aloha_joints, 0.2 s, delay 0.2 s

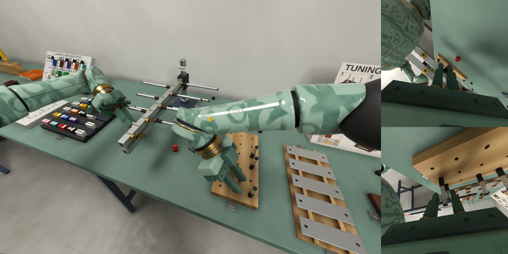R joints 118 -8 -114 87 -122 143 -44, 412 -49 69, -16 -70 -70, 97 -22 0, 28. L joints 100 64 -91 74 -73 120 -108, 496 327 114, -32 -80 -50, 87 -3 -50, 9. Torso joints 194. Base. Head 17 43. Camera 213 25 432, 70 22 -68, 29 -96 0
[1.738, 1.124, -1.594, 1.285, -1.277, 2.094, -1.887, 0.08, 2.058, -0.144, -1.983, 1.521, -2.130, 2.502, -0.773, 0.26, 0.194, 0.000, 0.000, 0.000, 0.299, 0.750]

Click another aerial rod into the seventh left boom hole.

[1.727, 1.123, -1.574, 1.338, -1.247, 2.034, -1.817, 0.00, 2.057, -0.134, -1.980, 1.532, -2.131, 2.499, -0.768, 0.26, 0.194, 0.000, 0.000, 0.002, 0.300, 0.749]
